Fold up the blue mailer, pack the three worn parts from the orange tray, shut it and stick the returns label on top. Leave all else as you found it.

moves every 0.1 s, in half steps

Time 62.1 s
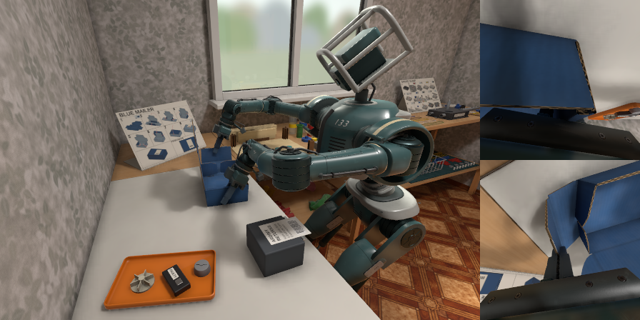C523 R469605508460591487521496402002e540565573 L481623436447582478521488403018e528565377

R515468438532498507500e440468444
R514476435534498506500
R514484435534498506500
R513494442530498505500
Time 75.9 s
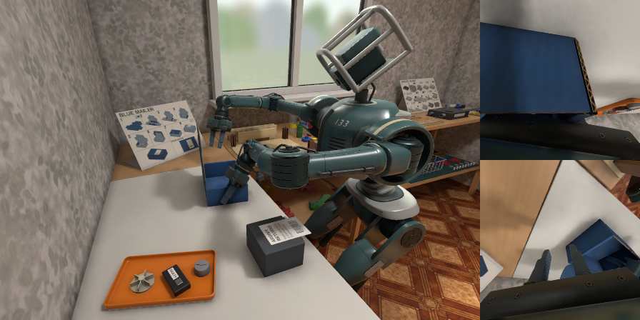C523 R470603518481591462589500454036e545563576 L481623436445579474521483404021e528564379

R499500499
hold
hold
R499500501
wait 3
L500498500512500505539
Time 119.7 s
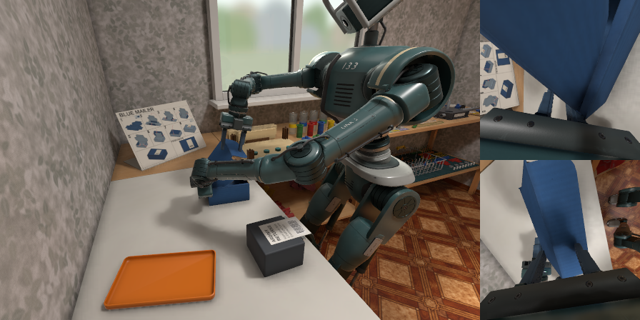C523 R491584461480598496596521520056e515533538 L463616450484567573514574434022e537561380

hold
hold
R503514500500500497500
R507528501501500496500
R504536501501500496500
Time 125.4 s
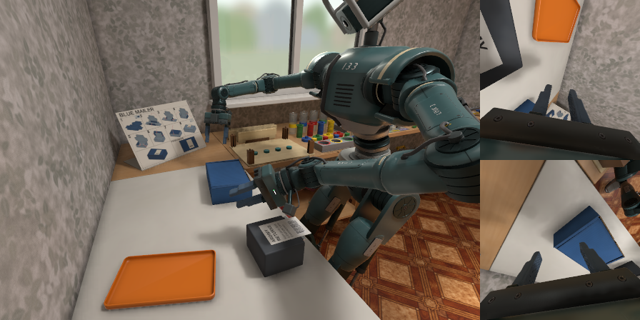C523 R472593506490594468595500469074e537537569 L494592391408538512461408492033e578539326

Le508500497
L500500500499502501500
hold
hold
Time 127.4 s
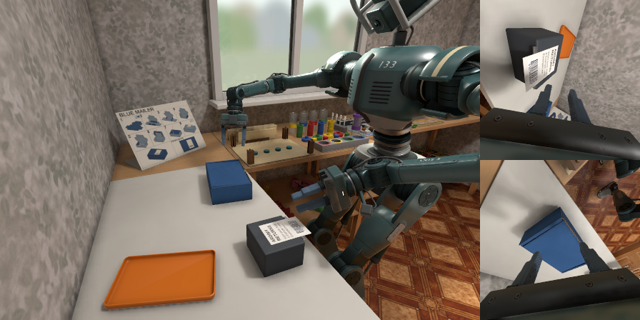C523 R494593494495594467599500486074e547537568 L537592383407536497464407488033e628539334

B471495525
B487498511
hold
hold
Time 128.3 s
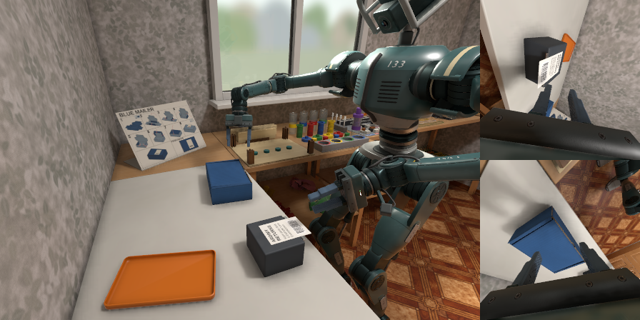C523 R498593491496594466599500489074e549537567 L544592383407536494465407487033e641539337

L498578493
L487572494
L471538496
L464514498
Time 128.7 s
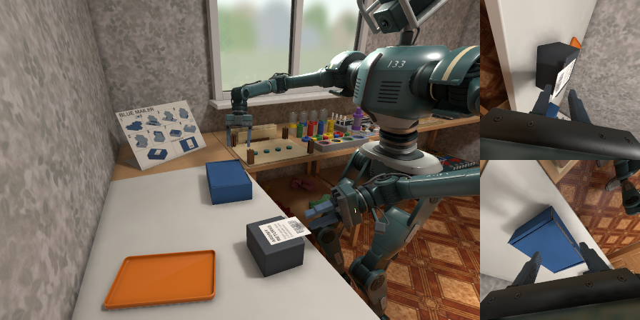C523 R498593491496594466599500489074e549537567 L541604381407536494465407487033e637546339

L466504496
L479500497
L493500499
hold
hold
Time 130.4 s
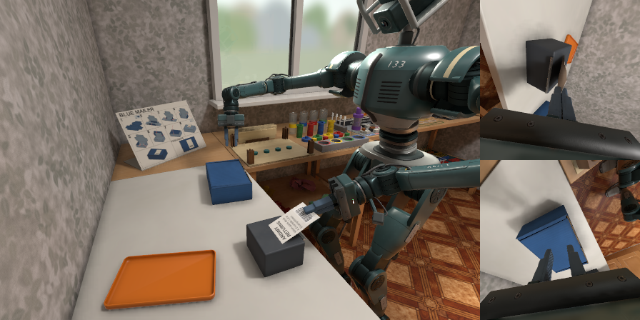C523 R490593493500594466600500500028e546538562 L540595382407536494465407487000e638541338

R485500502499494501500 L480436544500502500500e466478502
R486500504500494500500 L461468572
R485502502500494500500 L450494589500504500500
R485500502500494500500 L449502594500504500500
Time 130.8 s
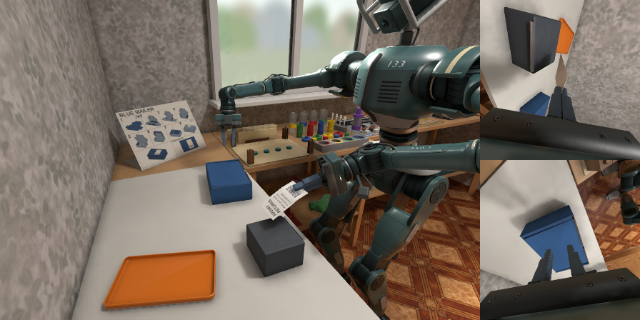C523 R488593494501594466600500504028e545538560 L535586392407537495464407487000e626540341

R487498502500494500500 L449506594500504500500e402524547
R486498504500494500500 L449506594500504500500e404518554
R485500502500496500500 L449504594500506500500
R485500502500496500500 L451504595500506500500
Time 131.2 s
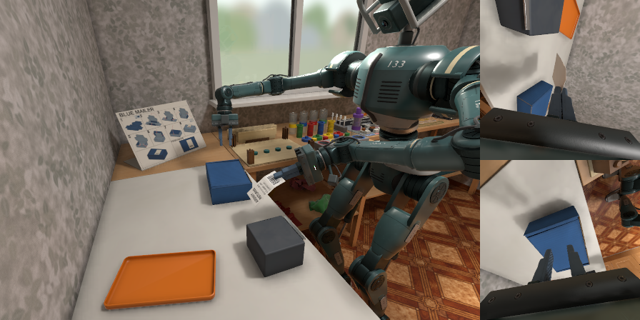C523 R485592494503594466600500508028e543538558 L524587412407537498464407489000e606545352

R486500504500494500500 L452506594500504500500
R486500504500494500500 L449506594500504500500e431518575
R486500504500494500500 L449504594500504500500e435510576
R487500502501494501500 L449502594499506501500e443510580
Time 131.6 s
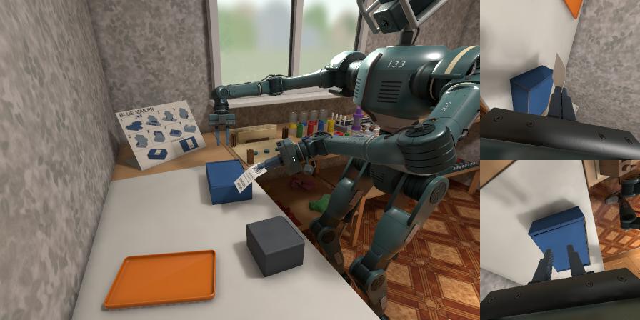C523 R481592495505594466599500513028e542538555 L512588434407537501463407490000e591549367

R486500504501494501500 L452504594500506500500e451510580
R485500502500494500500 L451504595501506501500e456510586
R485500502500494500500 L450506592e462508589
R486500504500496500500 L449506594500504500500
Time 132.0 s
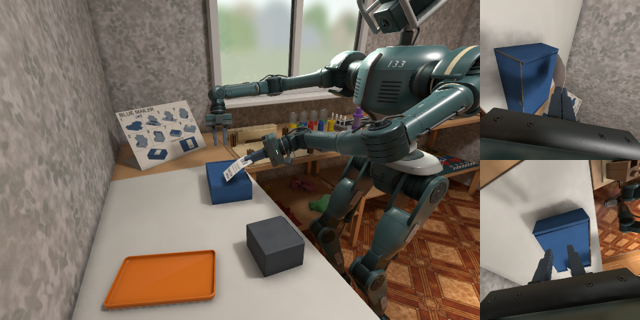C523 R479592495506594466599500517028e540538551 L503589452407536504464407491000e582551386

R486500504500496500500 L452506594500506500500
R487500502500494500500 L454504588500506500500
R492500501 L471502554
L488500519
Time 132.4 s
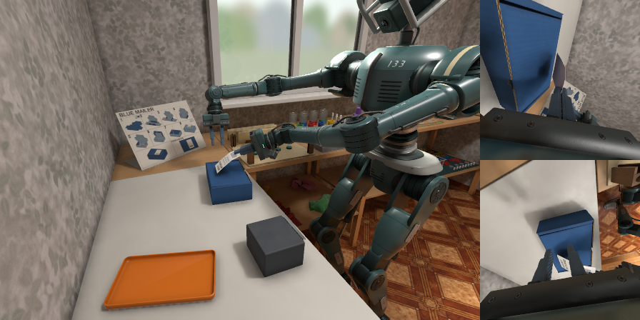C523 R476592496508594466598500521028e539537548 L492590471407536507463407492000e578553403

hold
hold
hold
hold
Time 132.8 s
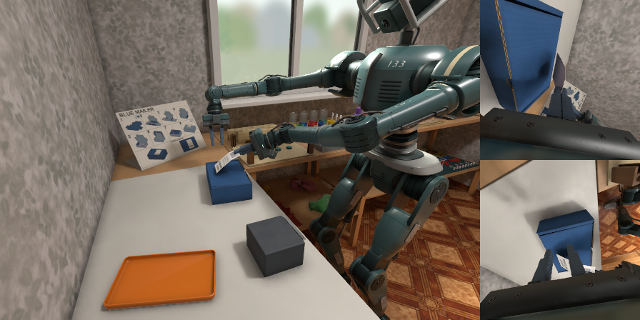C523 R476592496507594467598500521028e539537548 L492590471407536507463407492000e578553403

hold
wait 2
L500502500
hold
hold
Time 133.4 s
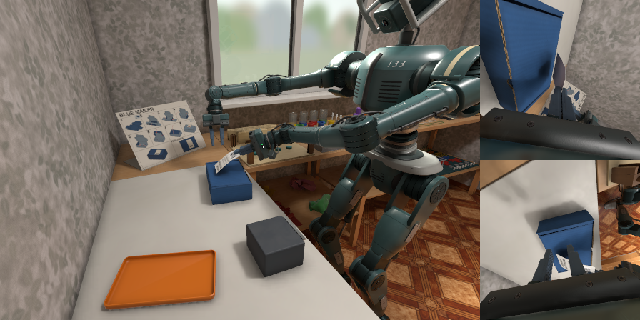C523 R476592496507594467598500521028e539537548 L492590471407536507463407492000e578553403

hold
L490504515
L479508527
L482518524
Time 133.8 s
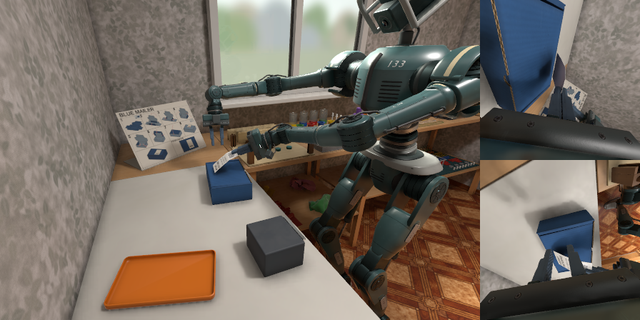C523 R476592496507594467598500521028e539537548 L489592474407536507463407492000e578553407

L494524510e500506521
L504528501
L509526502
L512528505
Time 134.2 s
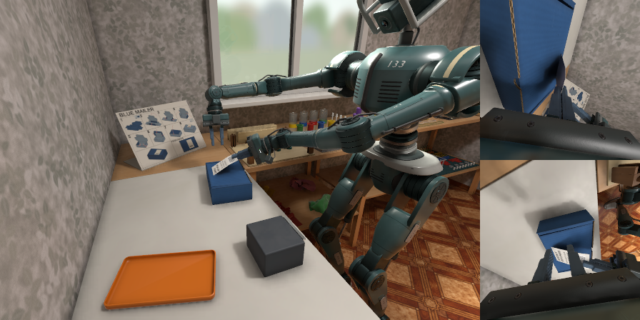C523 R476592496507594467598500521028e539538548 L490598475407536507463407492000e578555410

R500502494 L513528503
R504514466 L510528501
R509530433 L508528499
R512538414 L507528501
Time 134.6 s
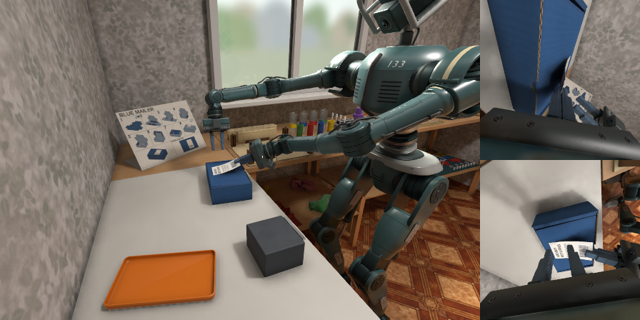C523 R477595489507594466598500521028e538539545 L492603476407536507463407492000e580559411

R510538416 L507526501
R508540427e491514452 L504516501
R506544442e495514458
R505542461
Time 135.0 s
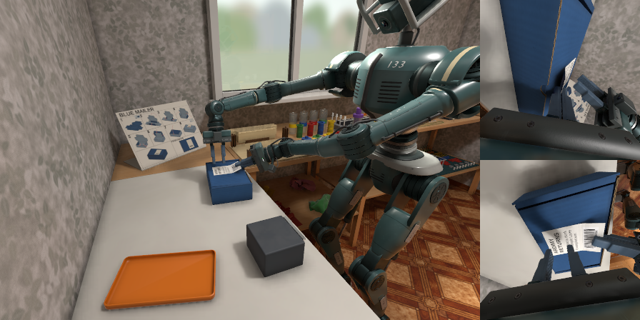C523 R479605472507594467598500521028e536543534 L493606476407536507463407492000e581561412

R504540480
R502532491
R501524499
R500512500
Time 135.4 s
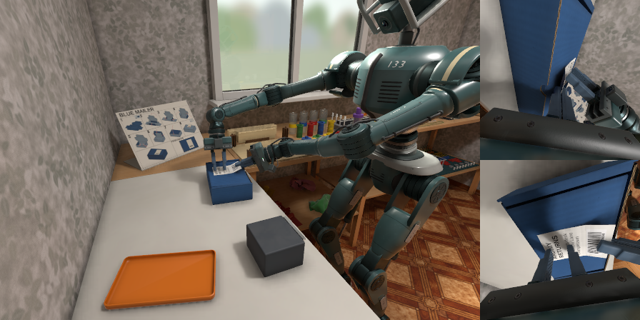C523 R479610471507594466598500521028e536546531 L493606476407536507463407492000e581561412

R500512500
hold
hold
L500500500500500500513
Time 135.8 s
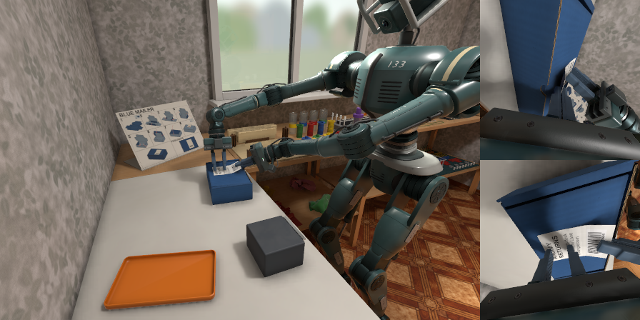C523 R479610471508594466598499521028e536546531 L493606476407536507463407492000e581561412

hold
hold
hold
L507504501
L514502499
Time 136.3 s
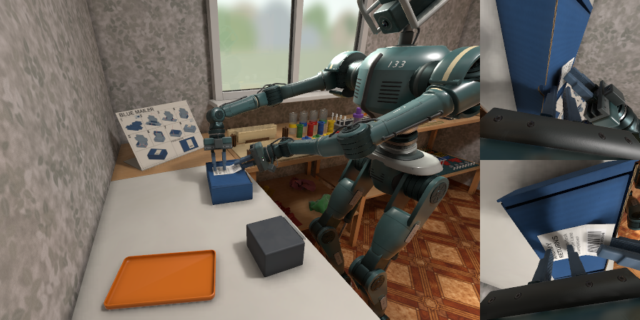C523 R479610471507594466598500521028e536546531 L493606476407536507464407492012e581561412

L525502498
L532500497e500498482
L542494497
L549484496
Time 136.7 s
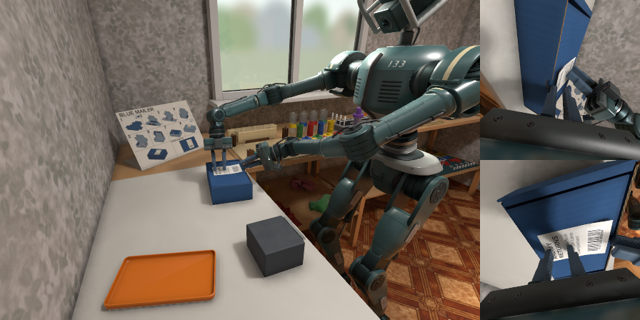C523 R479610471507594466598500520028e536546531 L498605475407536507463407492013e581561407

R501502501 L552470495
R504486501 L549454496
R523478504 L541440496
R547482510 L531430498e489470479
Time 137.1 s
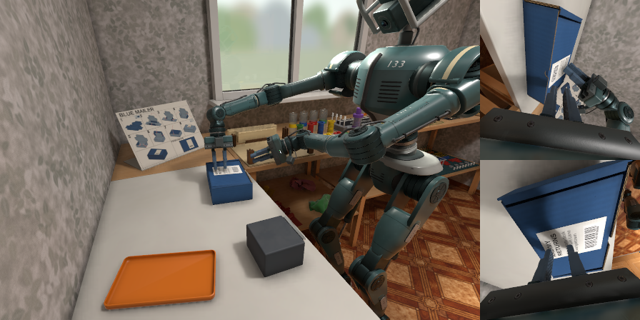C523 R481608471507594467598500521028e536545534 L510596474407536507463407492013e581559400

R552500511 L520446499
R533516508 L508472499
R513520503
R503518500
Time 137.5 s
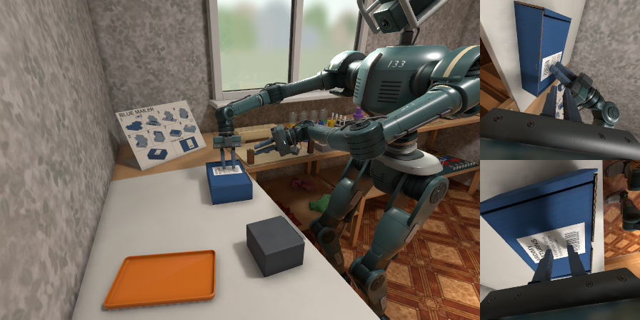C523 R488610473507594467598500520028e539546542 L513589474407536507463407492013e580555398

R500514500
hold
hold
hold
hold
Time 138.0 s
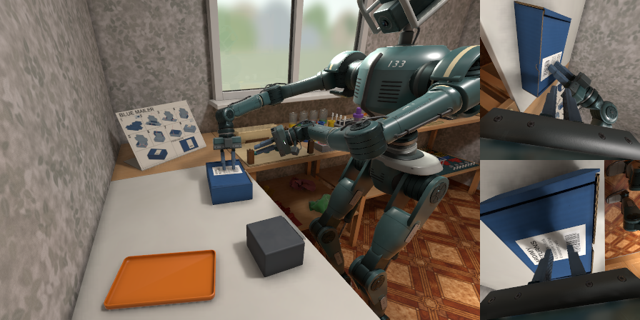C523 R488611473506594466598501520028e539547542 L513589474407536507463407492013e580556398

R501468511 L497492500500500500540
R500432524 L497482500500500500540
R498412544e503458542 L500474500500500500540
R502422561e510460552 L503474500500498500535
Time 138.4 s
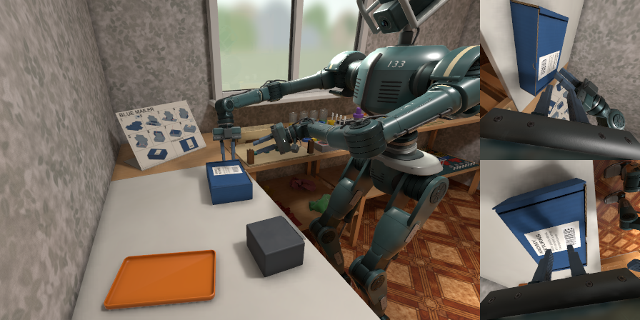C523 R488599477507594467598500520028e539542547 L513586474407536507463407492034e579554398

R502430571e515466553 L500476500
R502432574e517472550 L499476501500500500500
R502434574e520472547 L499478499
R501438568e518474540 L500478500
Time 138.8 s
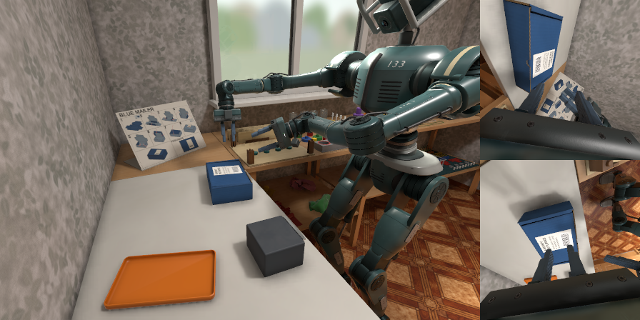C523 R488585493507594467598500520028e543535558 L513581474407536507463407492060e578552398

R500460543e510484522 L500486500
R500486516e503492508
hold
L500500500
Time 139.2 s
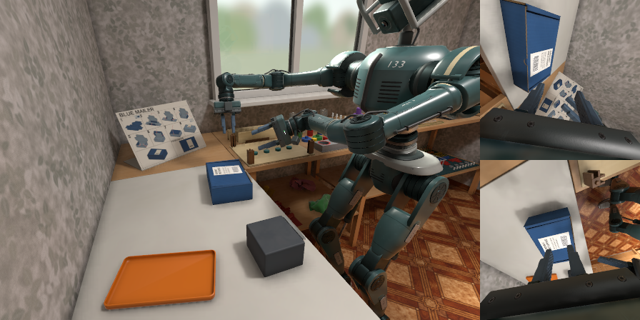C523 R488580498507594467598500520028e545533562 L513579474407536507463407492060e578551398

R500500500
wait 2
R497500500
L500500503
hold
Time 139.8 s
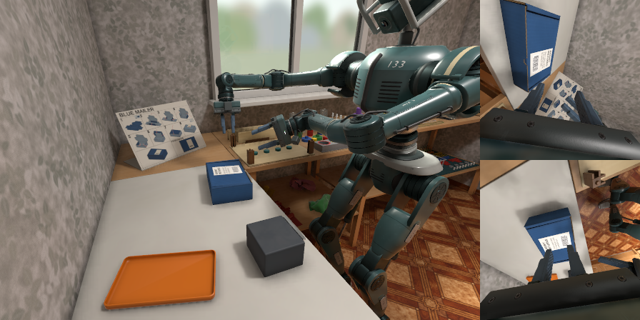C523 R488580498507594467598500520028e545533561 L513579474407536507463407492060e578551398

L500500500
hold
hold
hold
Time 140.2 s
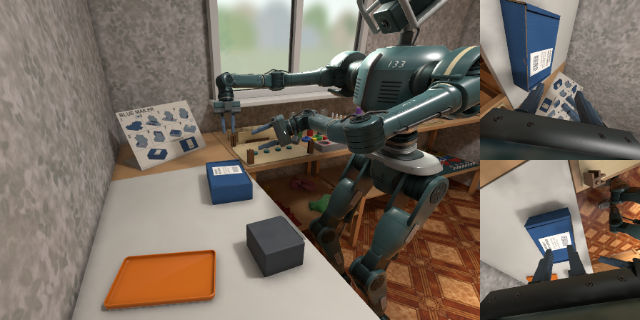C523 R488580498507594467598500520028e545533561 L513579475407536507463407492060e578551398

hold
hold
hold
hold
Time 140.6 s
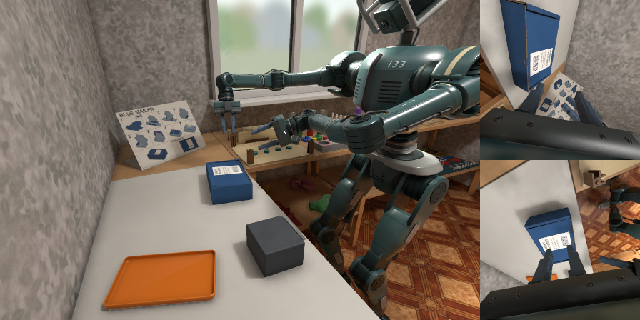C523 R488580498507594467598500520028e545533561 L513579475407536507463407492060e578551398

done
